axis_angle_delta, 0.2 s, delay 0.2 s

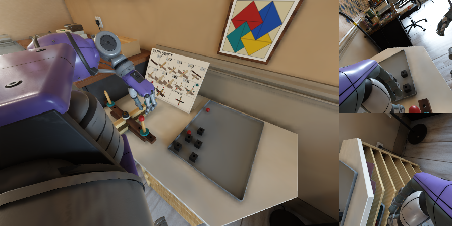R 171 -53 12, 23 96 -15, 70 -27 -66, 4, tips 15 37 125, 21 56 125, 4 56 125, -12 57 122. L 219 417 209, 0 0 -100, -62 79 0, 15, tips 15 -32 124, 24 -62 126, 7 -62 125, -10 -40 66. Base. Head 63 44. Camera 150 73 512, 33 64 -70, 89 -46 0

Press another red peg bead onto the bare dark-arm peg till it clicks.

right position: 0.0 0.0 0.0; gripper: 0.4; thumb: 0.1 0.1 -0.1; index: 0.0 0.0 0.0; middle: 0.0 0.0 0.0; ring: 0.0 0.0 0.0
left position: 8.3 -2.3 -1.7; rotation: 0.01 -0.02 1.00 15.1; gripper: 3.5; thumb: 0.0 1.0 0.0; index: 0.0 -1.1 0.0; middle: 0.0 -0.9 0.0; ring: 0.0 0.0 0.0
base: 0.0 0.0 0.0
